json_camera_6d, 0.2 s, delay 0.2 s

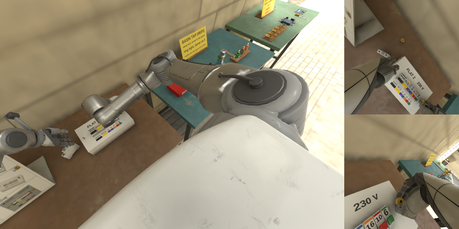R -308 -24 806, 0 52 85, 32 -81 50, 17, tips 16 33 134, 26 65 135, 7 68 135, -11 47 61. L -448 54 629, 54 -37 76, 53 -55 -64, 40, tips 30 -104 101, 29 -155 104, 5 -166 111, -19 -156 105. Base. Head -43 58. Camera 758, 0 -52 -85
{"right": {"position": [-0.308, -0.024, 0.806], "rotation": [-0.947, -0.277, 0.165, 0.322, -0.806, 0.497], "gripper": 0.017, "thumb": [0.016, 0.033, 0.134], "index": [0.026, 0.065, 0.135], "middle": [0.007, 0.068, 0.135], "ring": [-0.011, 0.047, 0.061]}, "left": {"position": [-0.448, 0.054, 0.629], "rotation": [-0.654, -0.750, 0.100, 0.533, -0.550, -0.643], "gripper": 0.040, "thumb": [0.030, -0.104, 0.101], "index": [0.029, -0.155, 0.104], "middle": [0.005, -0.166, 0.111], "ring": [-0.019, -0.156, 0.105]}, "base": [0.000, 0.000, 0.000], "head": [-0.756, 1.018]}

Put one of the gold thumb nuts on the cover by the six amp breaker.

{"right": {"position": [-0.308, -0.021, 0.810], "rotation": [-0.932, -0.311, 0.188, 0.363, -0.793, 0.489], "gripper": 0.003, "thumb": [0.015, 0.043, 0.131], "index": [0.025, 0.061, 0.133], "middle": [0.007, 0.061, 0.132], "ring": [-0.011, 0.047, 0.061]}, "left": {"position": [-0.448, 0.054, 0.629], "rotation": [-0.654, -0.750, 0.100, 0.533, -0.550, -0.643], "gripper": 0.040, "thumb": [0.031, -0.104, 0.101], "index": [0.029, -0.155, 0.104], "middle": [0.005, -0.165, 0.111], "ring": [-0.019, -0.156, 0.105]}, "base": [0.000, 0.000, 0.000], "head": [-0.756, 1.018]}
